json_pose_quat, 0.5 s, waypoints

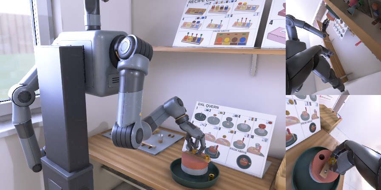R 340 -327 130, 0 1 -100, 7 -100 -1, 19, tips 15 31 123, 25 67 124, 6 66 123, -13 40 60. L 92 266 113, 88 34 32, -28 93 -22, 96, tips 17 13 122, 29 -106 123, 6 -107 125, -18 -107 121. Base. Camera -547 -792 614, 73 64 -23, 66 -75 0
{"right": {"position": [0.340, -0.327, 0.130], "rotation": [0.006, -0.999, -0.035, -0.002], "gripper": 0.019, "thumb": [0.015, 0.031, 0.123], "index": [0.025, 0.067, 0.124], "middle": [0.006, 0.066, 0.123], "ring": [-0.013, 0.040, 0.060]}, "left": {"position": [0.092, 0.266, 0.113], "rotation": [0.810, -0.173, 0.557, 0.054], "gripper": 0.096, "thumb": [0.017, 0.013, 0.122], "index": [0.029, -0.106, 0.123], "middle": [0.006, -0.107, 0.125], "ring": [-0.018, -0.107, 0.121]}, "base": [0.000, 0.000, 0.000]}

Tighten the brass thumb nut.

{"right": {"position": [0.341, -0.329, 0.132], "rotation": [0.001, -0.999, -0.041, -0.002], "gripper": 0.005, "thumb": [0.016, 0.033, 0.123], "index": [0.025, 0.066, 0.124], "middle": [0.006, 0.064, 0.123], "ring": [-0.013, 0.041, 0.059]}, "left": {"position": [0.091, 0.265, 0.114], "rotation": [0.811, -0.172, 0.557, 0.054], "index": [0.029, -0.106, 0.124]}}
